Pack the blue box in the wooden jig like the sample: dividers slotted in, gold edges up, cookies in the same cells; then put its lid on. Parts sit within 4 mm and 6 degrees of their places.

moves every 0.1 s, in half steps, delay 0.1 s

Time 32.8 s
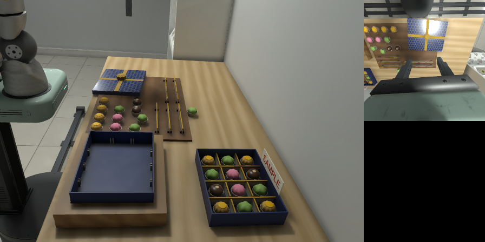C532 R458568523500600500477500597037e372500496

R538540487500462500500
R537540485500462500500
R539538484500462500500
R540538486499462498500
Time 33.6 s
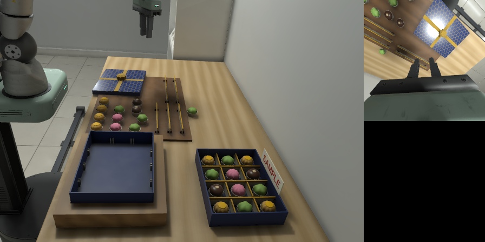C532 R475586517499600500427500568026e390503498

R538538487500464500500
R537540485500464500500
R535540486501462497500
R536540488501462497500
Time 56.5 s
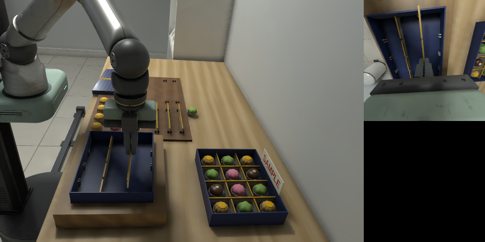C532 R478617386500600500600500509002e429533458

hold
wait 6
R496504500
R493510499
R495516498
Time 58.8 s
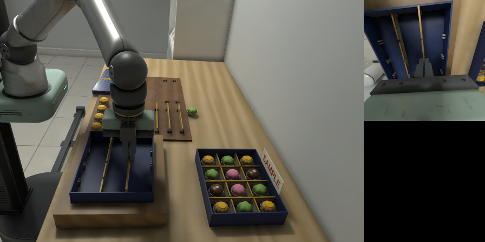C532 R478623386500600500600500509002e430534458

R500506500
R500510500
R500514500
R500516500
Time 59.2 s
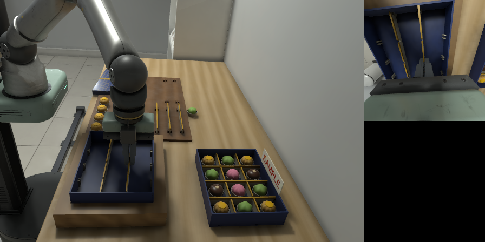C532 R478626386500600500600500509002e431535457

R500516500
R500512500
R500506500
hold
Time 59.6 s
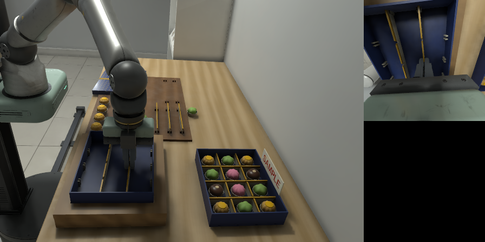C532 R478628386500600500600500509002e431536457

hold
R500502500500500500524
hold
hold
hold
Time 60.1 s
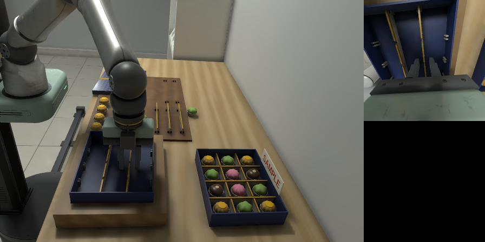C532 R477628386500600500600500509026e431536457

R500492500
R500480500
R500462500
R500448500
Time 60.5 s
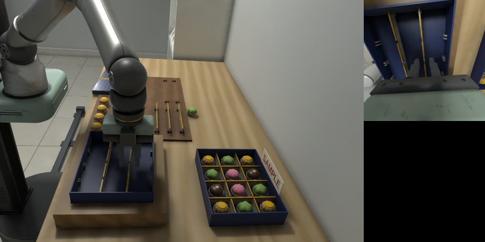C532 R478624386500600500600500509026e430535457

R504448520
R510462556
R514478589
R516490604
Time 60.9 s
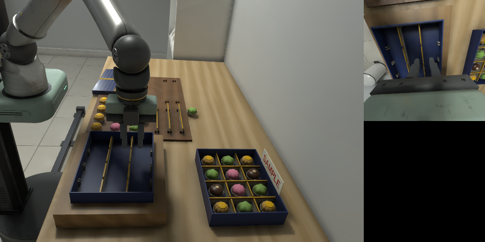C532 R479615397500600500600500509026e427527466

R517496607
R518498609
R518500609
R518500609
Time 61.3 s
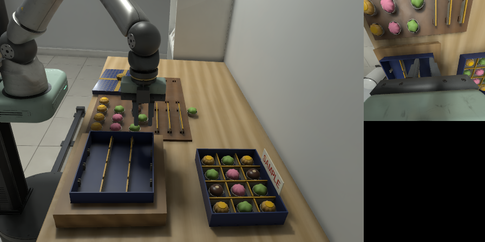C532 R483615421500600500600500509026e424520480

R518502609
R517504607
R516512605
R516526604
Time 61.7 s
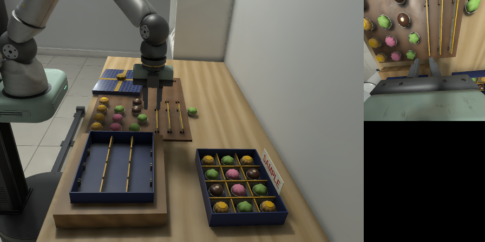C532 R487616445500600500600500509026e420516491

R514540583
R510548552e519512525
R503544525e521514515
R499530509
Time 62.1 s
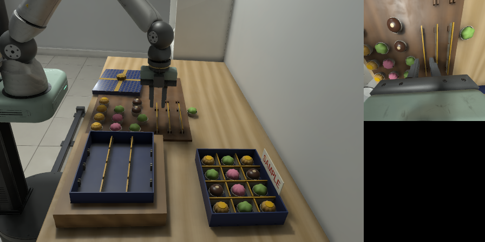C532 R489625458500600500600500509026e423518497

R500516500
R502506499
hold
hold
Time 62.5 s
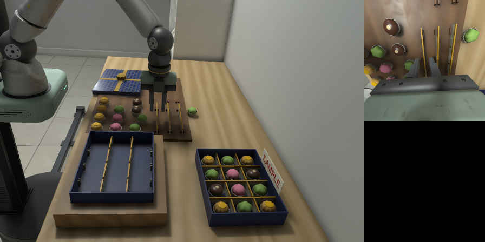C532 R489628458500600500600500509026e424519497

R500512500
R501522502500498500500
R501526502
R500524500
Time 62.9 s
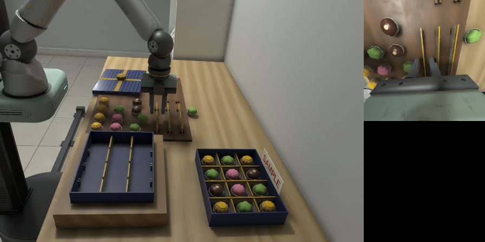C532 R490631459500600500600500510026e426521496

R500520500
R500514500
hold
hold
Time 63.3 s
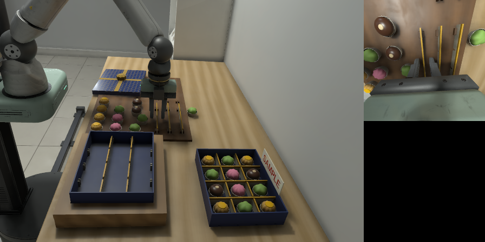C532 R490634459500600500600500510026e427522496

hold
R500500500500500500474
hold
hold
hold
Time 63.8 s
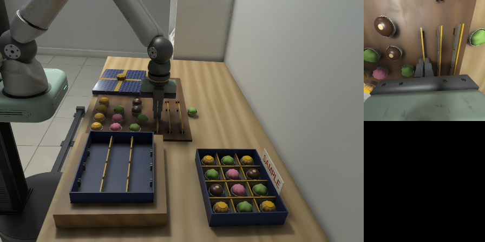C532 R490634459500600500600500509002e427522496

R500494500
R500486500
R500472500
R500456500
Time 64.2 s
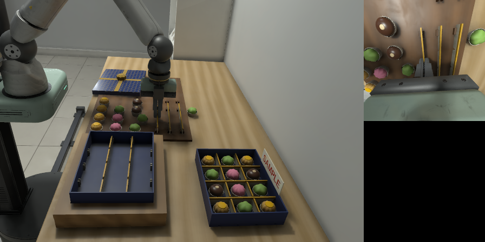C532 R490633458500600500600500509002e427521496

R500442494500492500500
R499434486500476500500
R494436468500466500500
R488448449501464502500
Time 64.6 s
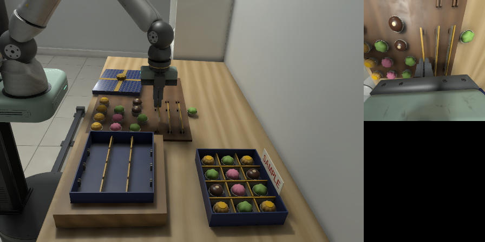C532 R489621457500600500598500518002e421517495

R487464434501462502500
R485478426500462500500
R484490422500462500500
R483498421500462500500
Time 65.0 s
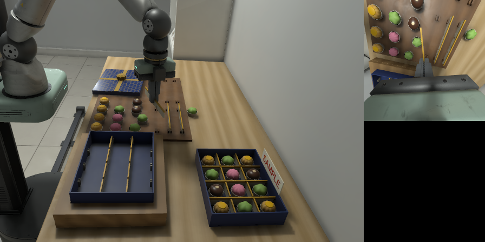C532 R486612441500600500587500549002e418515486

R483500421500464500500
R483500421500464500500
R484502422500462500500
R483500421499462498500
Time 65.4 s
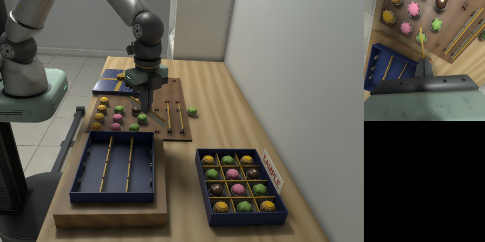C532 R483612426500600500573500569002e419517478

R483498421499462498500
R483500421498462501500
R484502422498462501500
R482500423500462500500
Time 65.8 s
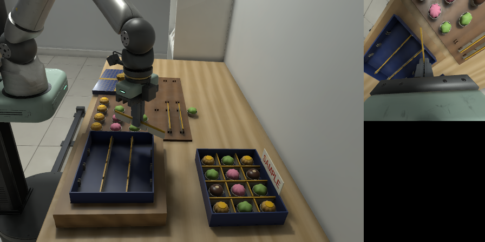C532 R479612408500600500549500587002e420520468

R483500421500462500500
R483502421500464500500
R483502421499464498500
R483504421499462498500
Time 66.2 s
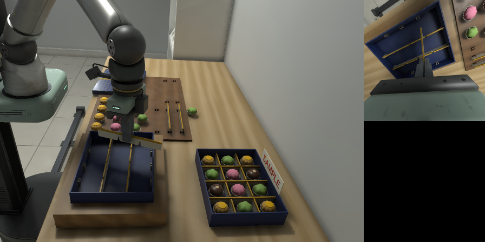C532 R475612391499600500522500597002e420525457

R486508428500464500500
R488512438498470501500
R491516456498478501500
R494516481
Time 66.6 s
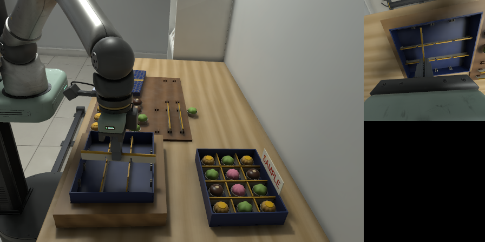C532 R471614374500600500494500600002e419533444

R499514498
R501508502
R500506500
hold
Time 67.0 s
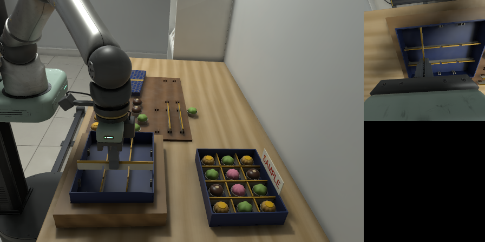C532 R471617373499600500491500600002e420534443

hold
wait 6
R499504496502502499500
R500510494
R500518496500500500500
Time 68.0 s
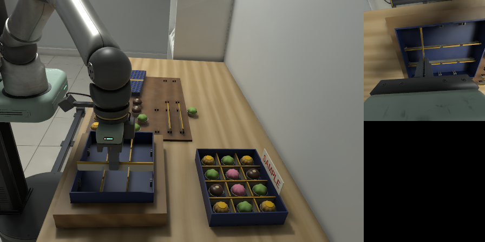C532 R471618372500600500493500600002e420535442

R500522500500496500500
R500518500
R500514500
R500508500
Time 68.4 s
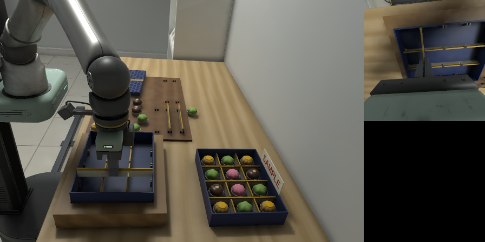C532 R471622372500600501491499600002e420536442

R500504500
R500504500
R500504500
hold
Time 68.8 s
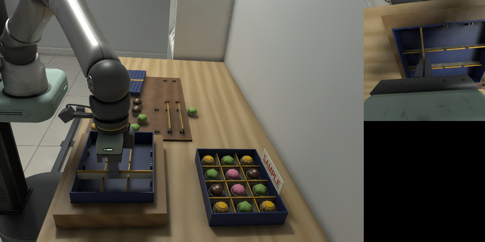C532 R471623372500600500491500600002e421536441

hold
hold
R500500496500498500500
R501500493500496500500
R501500497500500500500
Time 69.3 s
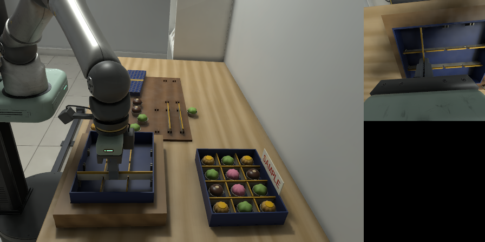C532 R471623371500600500489500599002e421537441

R500500504500504500500
hold
R499500503
hold
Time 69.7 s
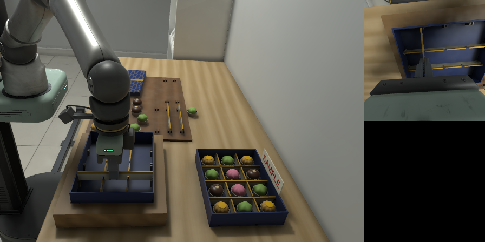C532 R471623372500600500491500600002e421537441

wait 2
R500502500
R500504500
R500506500
R500506500
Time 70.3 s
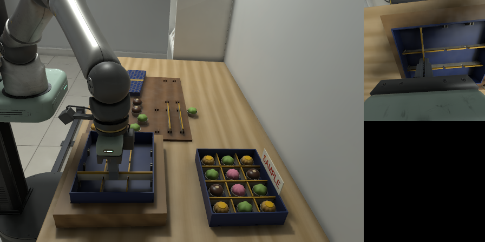C532 R471624372500600500491500600002e421537441

R500510500
R500516500
R500518500
R500516500
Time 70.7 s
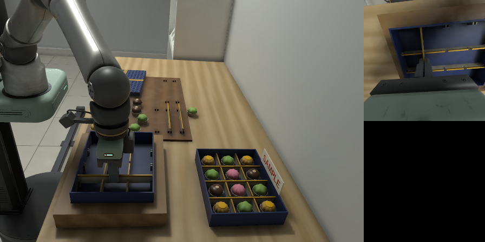C532 R471626372500600500491499600002e421537441

R500510500
R500506500
hold
hold
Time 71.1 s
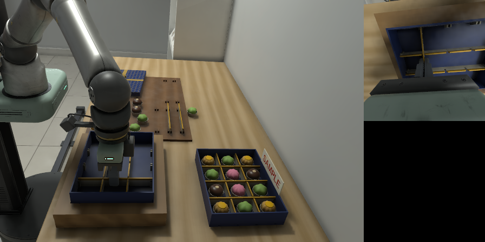C532 R471628372499600500491500600002e422538440

R500502500499500498524
hold
hold
hold
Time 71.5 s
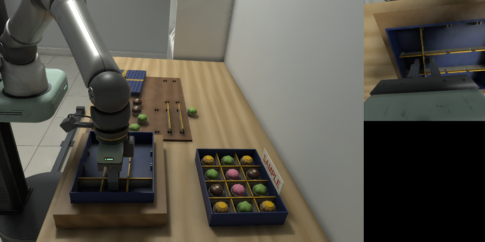C532 R471628372500600500491500600026e422538441

R500492500
R500480500
R500462500
R500448500
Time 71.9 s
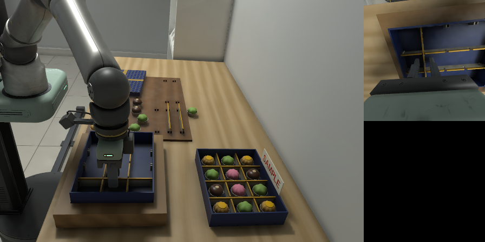C532 R471624372500600500491500600026e421536441

R506448515500510500500
R515462543500524500500
R523478568500534500500
R524490576501538502500e513472559
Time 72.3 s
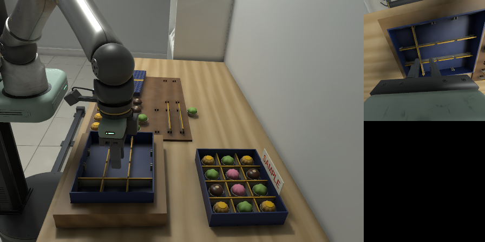C532 R474615380500600500507500600026e420530449

R525496578501538502500
R525500578500538500500
R522500577500538500500
R525500578500538500500
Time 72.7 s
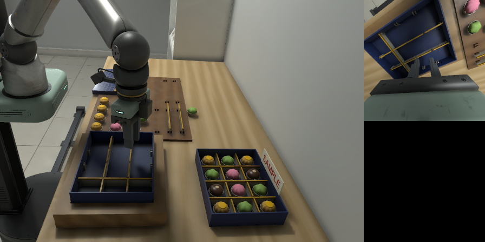C532 R479615395500600500532500595026e422526458

R527500578500538500500
R525500578502536499500
R525500578503536501500
R525498578500538500500
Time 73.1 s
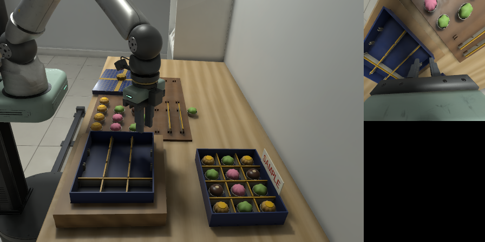C532 R484615413500600500558500582026e423522469

R525500578500538500500
R525500578500538500500
R526500576500538500500
R525500578500538500500
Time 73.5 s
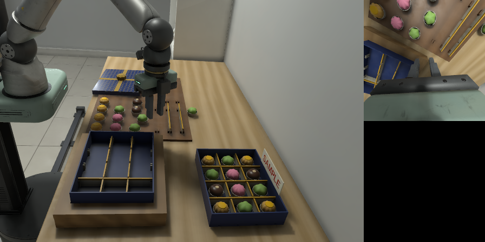C532 R490615430500600500579500561026e424520479

R525504578501536502500
R524508576501536502500
R525514574500538500500
R523524575499538498500
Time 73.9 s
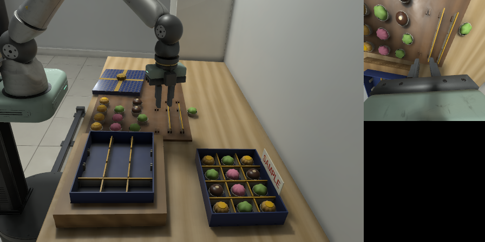C532 R496616449499600500595501533026e426520491

R520536561502536499500
R512546540502532499500
R508544520500522500500
R504530509
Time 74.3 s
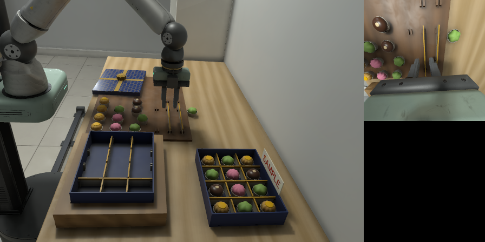C532 R499625459500600500600500510026e429524497

R501516502
hold
hold
hold
R497512499
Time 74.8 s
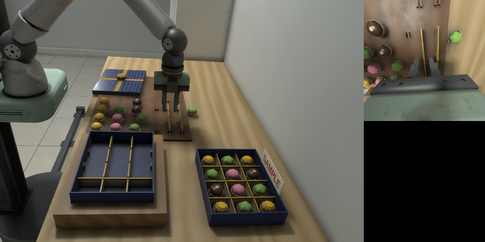C532 R500627459500600500600500509026e430524497

R498522501
R500526500
R500524500
R498520501
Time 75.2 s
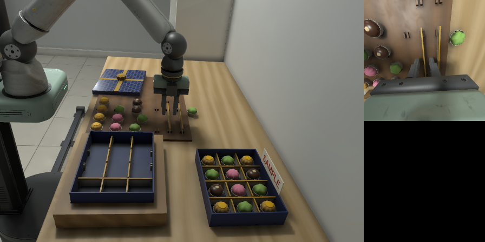C532 R499631459500600500600500510026e432526497

R500514500
R500506500
hold
hold
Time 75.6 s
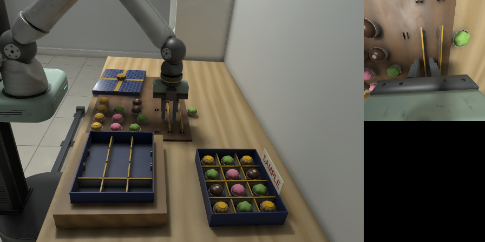C532 R499635459500600500600500510026e433527496

hold
R500500500500502500474
hold
R500500500500500500500
hold
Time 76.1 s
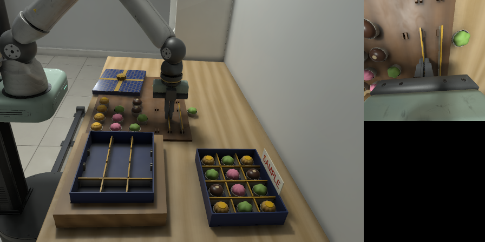C532 R499634459500600500600500509002e433527496

R500498500
R500490500
R500480500
R500464500
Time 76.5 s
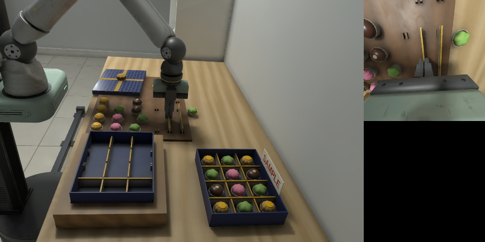C532 R499634459500600500600500509002e432526497

R500450500500496500500
R497440493500484500500
R493436483500470500500
R487444467500464500500
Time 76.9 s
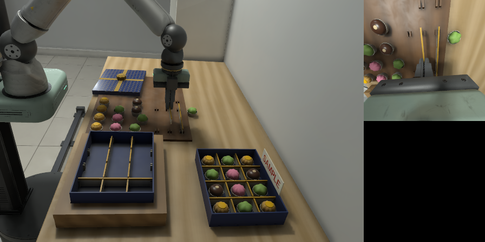C532 R499621458500600500598500517002e426521495

R481456452501462502500
R476470441501462502500
R475482437500462500500
R474492435500462500500e493496471
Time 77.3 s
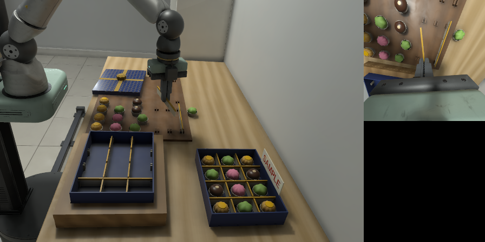C532 R494613447500600500589500545002e422518488

R473498433500464500500e497500471
R472500431500464500500
R472500431500462500500
R473500433500462500500
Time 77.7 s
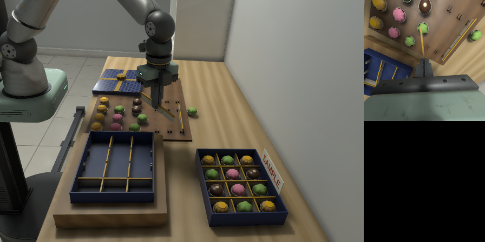C532 R488612432500600500573500569002e421518481

R473500433498462501500
R473500433498464501500
R473500433500464500500
R472500431500462500500
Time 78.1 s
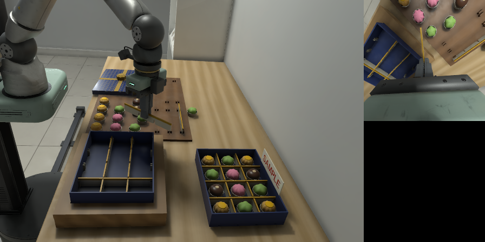C532 R482612418499600500550500587002e420519472

R473500433499462498500
R473500433499462498500
R473502433500464500500
R473504433500464500500
